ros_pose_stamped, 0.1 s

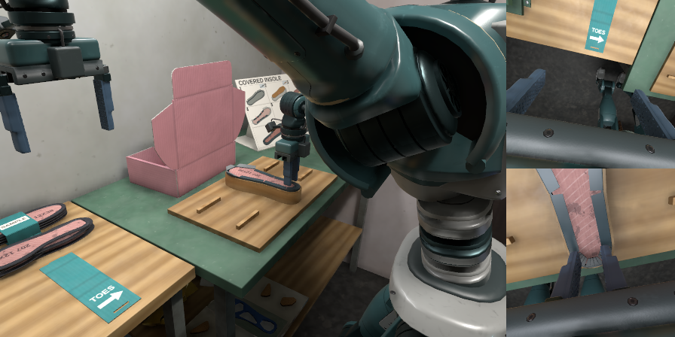R 369 -196 80, -1 0 -100, -1 -100 0, 26. L 449 337 339, 0 0 -100, 0 -100 0, 110. Base. Camera -17 563 483, 51 -76 -40, -83 -56 1
right_pose: {position: {x: 0.3693, y: -0.1962, z: 0.0802}, orientation: {x: 1.000, y: -0.003, z: -0.003, w: 0.000}}
right_gripper: {position: 0.0264}
left_pose: {position: {x: 0.4493, y: 0.3375, z: 0.3392}, orientation: {x: -1.000, y: -0.001, z: 0.000, w: 0.000}}
left_gripper: {position: 0.1100}
base: {forward: 0.0000, left: 0.0000, turn_left: 0.000}

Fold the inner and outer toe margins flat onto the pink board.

right_pose: {position: {x: 0.3997, y: -0.1963, z: 0.0802}, orientation: {x: 1.000, y: -0.003, z: -0.003, w: 0.000}}
right_gripper: {position: 0.0663}
left_pose: {position: {x: 0.4495, y: 0.3374, z: 0.3391}, orientation: {x: -1.000, y: -0.001, z: 0.000, w: 0.000}}
base: {forward: 0.0000, left: -0.0001, turn_left: 0.000}
